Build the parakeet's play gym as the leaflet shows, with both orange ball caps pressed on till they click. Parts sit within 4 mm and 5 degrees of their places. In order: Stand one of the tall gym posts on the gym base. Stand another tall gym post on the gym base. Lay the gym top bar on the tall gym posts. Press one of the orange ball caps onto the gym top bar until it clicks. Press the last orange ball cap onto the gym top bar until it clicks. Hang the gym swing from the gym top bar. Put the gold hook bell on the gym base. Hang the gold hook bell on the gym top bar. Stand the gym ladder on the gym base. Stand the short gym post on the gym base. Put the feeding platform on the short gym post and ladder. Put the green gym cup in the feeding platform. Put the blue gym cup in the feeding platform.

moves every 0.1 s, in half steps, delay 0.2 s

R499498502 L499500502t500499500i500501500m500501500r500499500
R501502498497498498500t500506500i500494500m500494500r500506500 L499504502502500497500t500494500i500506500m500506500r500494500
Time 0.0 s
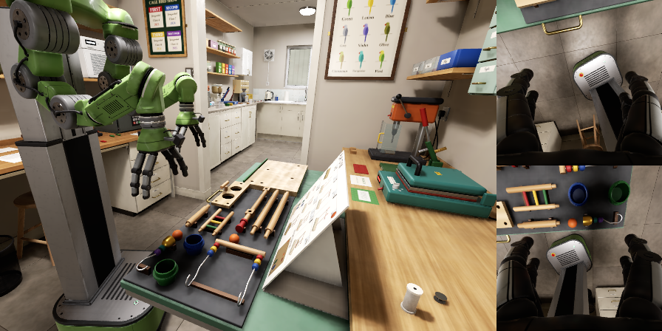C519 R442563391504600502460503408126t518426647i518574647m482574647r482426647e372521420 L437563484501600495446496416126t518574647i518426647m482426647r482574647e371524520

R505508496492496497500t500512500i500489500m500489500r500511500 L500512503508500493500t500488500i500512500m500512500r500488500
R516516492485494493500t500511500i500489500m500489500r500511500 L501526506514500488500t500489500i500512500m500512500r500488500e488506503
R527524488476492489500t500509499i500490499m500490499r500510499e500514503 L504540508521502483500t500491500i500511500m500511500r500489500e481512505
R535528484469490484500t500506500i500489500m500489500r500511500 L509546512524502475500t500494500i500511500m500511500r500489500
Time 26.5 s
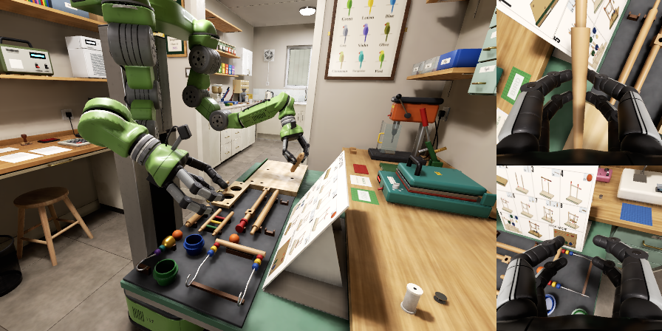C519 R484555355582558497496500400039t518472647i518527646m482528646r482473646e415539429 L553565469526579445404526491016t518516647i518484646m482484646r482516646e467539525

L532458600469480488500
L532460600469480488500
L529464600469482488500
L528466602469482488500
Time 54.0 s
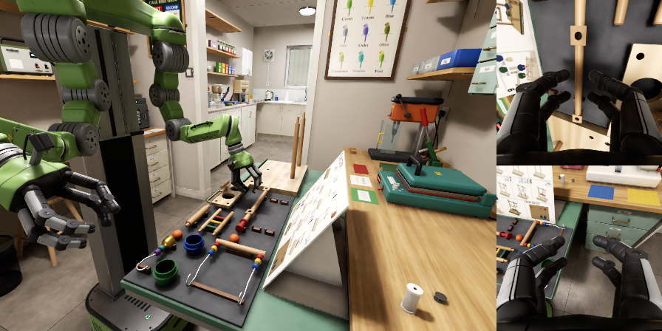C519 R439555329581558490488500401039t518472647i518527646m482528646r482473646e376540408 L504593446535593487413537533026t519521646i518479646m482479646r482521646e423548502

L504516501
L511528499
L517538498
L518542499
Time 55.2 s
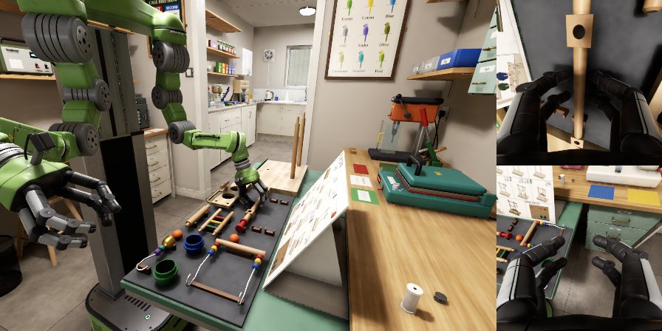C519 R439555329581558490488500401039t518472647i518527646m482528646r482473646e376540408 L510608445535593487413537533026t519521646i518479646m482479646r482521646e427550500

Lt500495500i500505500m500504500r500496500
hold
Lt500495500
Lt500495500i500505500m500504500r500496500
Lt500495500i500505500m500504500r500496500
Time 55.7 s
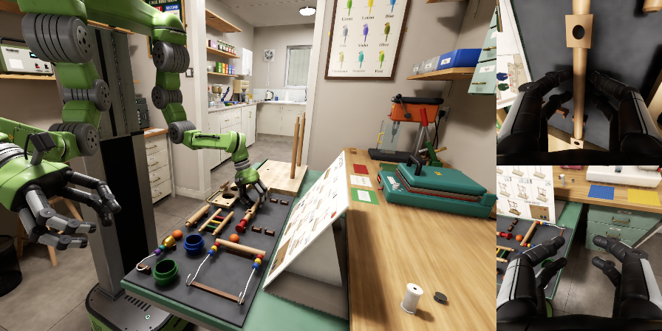C519 R439555329581558490488500401039t518472647i518527646m482528646r482473646e376540408 L510608445535593487413537533017t519516647i518483646m482483646r482517646e427550500

Lt500501500i500499500r500496500
Lt500499499i500502499m500500501r500500501
Lt500492497i500511496m500508497r500492497
Lt500486495i500519493m500517493r500484493
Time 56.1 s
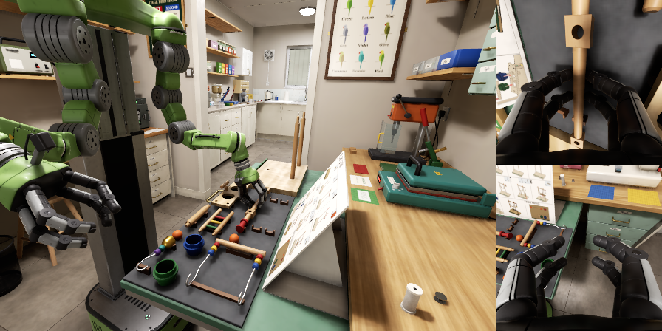C519 R439555329581558490488500401039t518472647i518527646m482528646r482473646e376540408 L510608445535593487413537533016t519516647i518483647m482484647r482516647e427550500

Lt500482492i500524489m500523489r500477489
Lr500479490
Lm500521490
Lt500484493
hold
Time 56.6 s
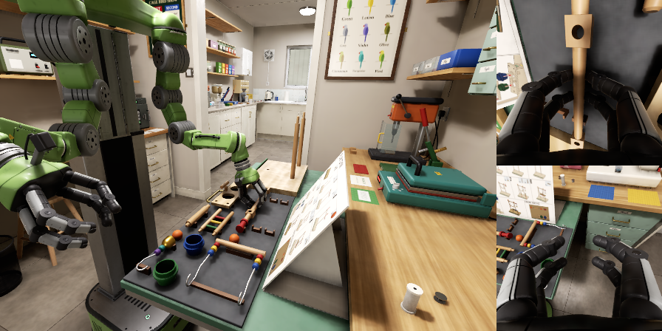C519 R439555329581558490488500401039t518472647i518527646m482528646r482473646e376540408 L510608445535593487413537533012t519513646i518485646m482486646r482514646e427550500

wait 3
L498494503
L495486504
L490470507
L489454511
L496440525499500504500
L510430540497502510500
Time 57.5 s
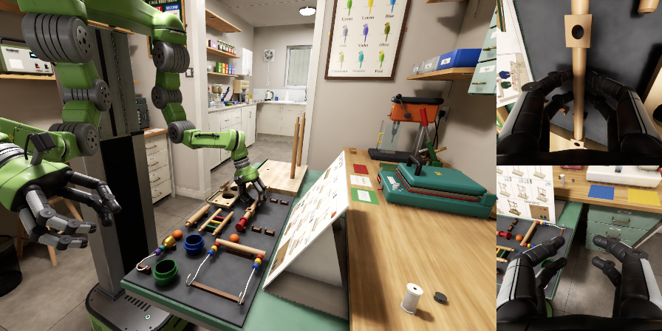C519 R439555329581558490488500401039t518472647i518527646m482528646r482473646e376540408 L509602446535593486413538533012t519513646i518485646m482486646r482514646e425549501

L524424554497502513500
L534422567496504515500
L537424574497504513500
L533422578496502512500
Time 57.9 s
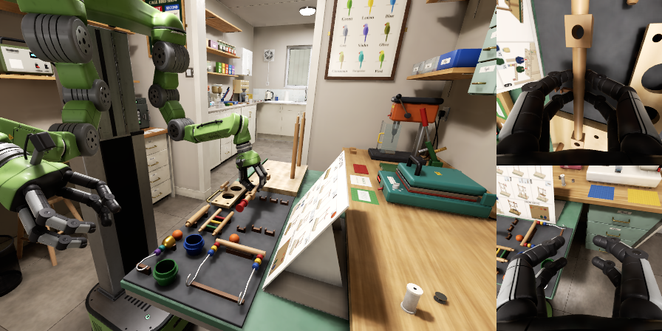C519 R439555329581558490488500401039t518472647i518527646m482528646r482473646e376540408 L511589454529595484412532534012t519513646i518485646m482486646r482514646e429545501

L528422579497500508500
L523422581498500506500
L521424581
L522424583499500502500
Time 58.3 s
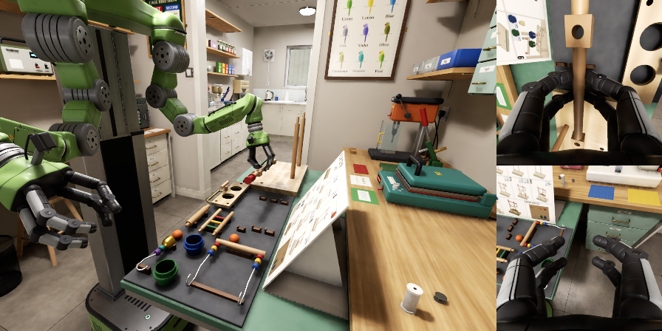C519 R439555329581558490488500401039t518472647i518527646m482528646r482473646e376540408 L518574469522596481410527534012t519513646i518485646m482486646r482514646e435539502

L522426583
L524426584498498499500e535466517
L527430584500498497500
L531432584501498496500
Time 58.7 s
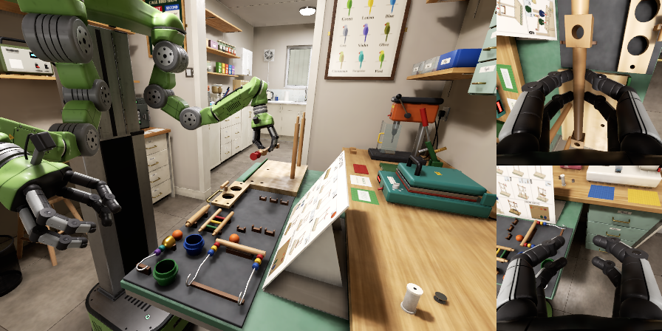C519 R439555329581558490488500401039t518472647i518527646m482528646r482473646e376540408 L522558486521596480410527534012t519513646i518486646m482486646r482514646e441532505

L537434584502498497500
L541434582502498497500
L548438579504498495500
L554442577505496496500
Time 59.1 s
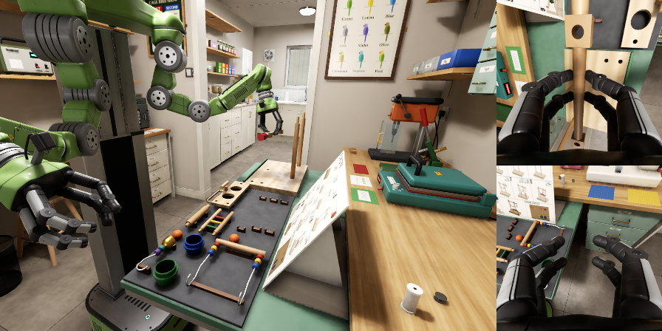C519 R439555329581558490488500401039t518472647i518527646m482528646r482473646e376540408 L530545503523595480410529533012t519513646i518486646m482486646r482514646e450522510

Re500502500 L560448573507498498500e558442529
L565452570507498498500
L567456564507498498500
L569462558507498498500
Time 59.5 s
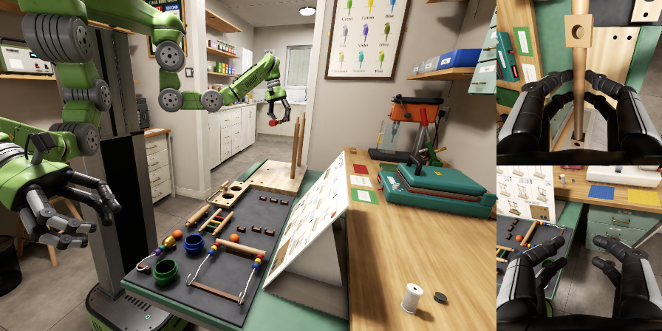C519 R439555329581558490488500401039t518472647i518527646m482528646r482473646e376540408 L542533519525595483410529533012t519513646i518485646m482486646r482514646e463510516

L565466550507498498500
Re500502500 L560472543508498499500e552458517
L545480530507500498500
L529486518505500496500
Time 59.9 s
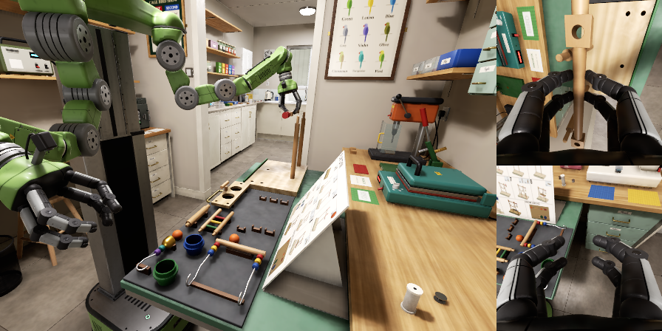C519 R439555329581558490488500401039t518472647i518527646m482528646r482473646e376540408 L558526532524596488410527533012t519513646i518486646m482486646r482514646e476501521

L512492507
hold
hold
hold
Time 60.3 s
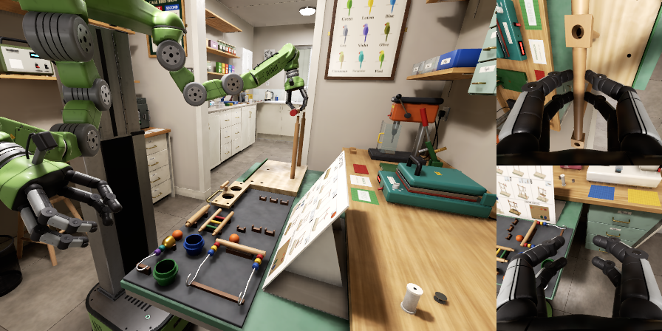C519 R439555329581558490488500401039t518472647i518527646m482528646r482473646e376540408 L562524534525596490410527534012t519513646i518486646m482486646r482514646e479498523

hold
hold
hold
L497500498
hold
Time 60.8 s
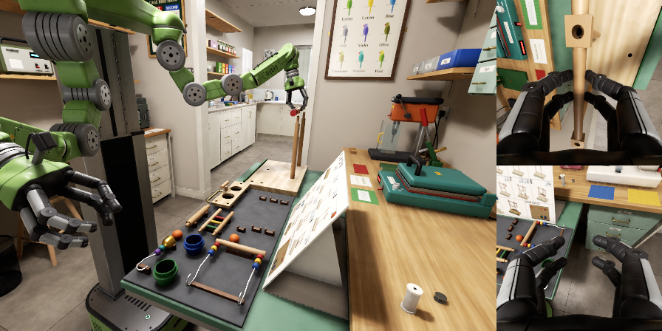C519 R439555329581558490488500401039t518472647i518527646m482528646r482473646e376540408 L562524534526596490410527534012t519513646i518486646m482486646r482514646e479498522

hold
L497496500
hold
L500498500
L504500498500502503500
L506502495
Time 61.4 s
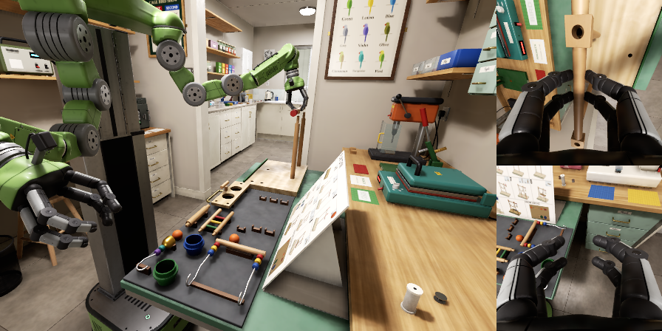C519 R439555329581558490488500401039t518472647i518527646m482528646r482473646e376540408 L562524534526596490410527534012t519513646i518485646m482486646r482514646e479499522

L506504495500502503500
L502506497
L501508498
L501510498
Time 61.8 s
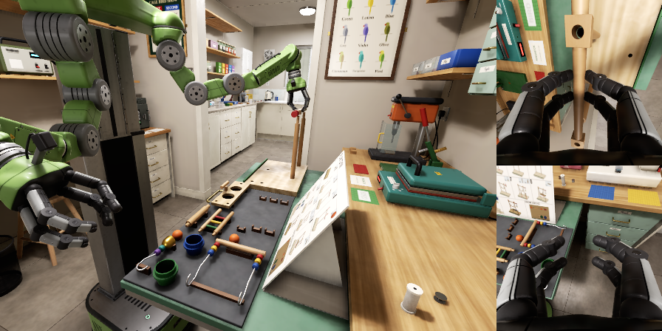C519 R439555329581558490488500401039t518472647i518527646m482528646r482473646e376540408 L564525533523597490410525535012t519513646i518485646m482486646r482514646e481497522

L500508497
L498508499500500500500
L497510500
L497510500
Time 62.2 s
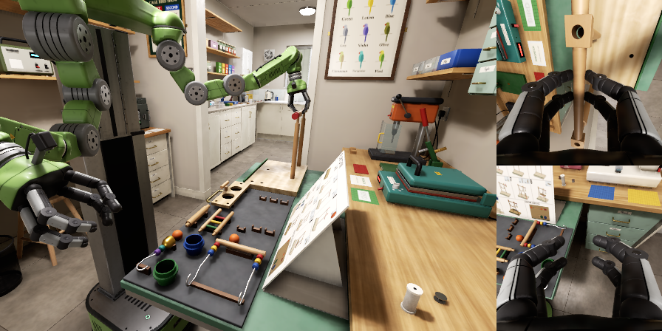C519 R439555329581558490488500401039t518472647i518527646m482528646r482473646e376540408 L564528533523597490410525535012t519513646i518486646m482486646r482514646e482499522

L497510500
L496510499
L496510499
L497508500
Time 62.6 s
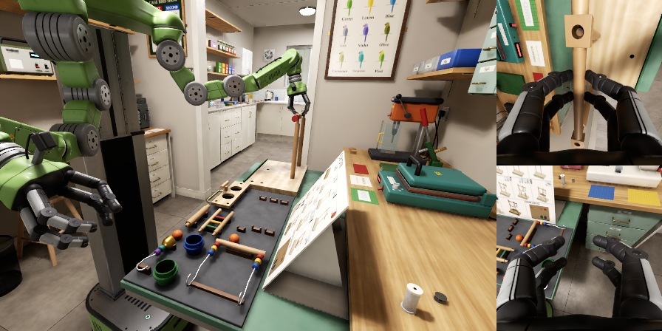C519 R439555329581558490488500401039t518472647i518527646m482528646r482473646e376540408 L564531533523597490410525535012t519513646i518486646m482486646r482514646e481501522

L497508500
L497508500
L497510500
L497510500
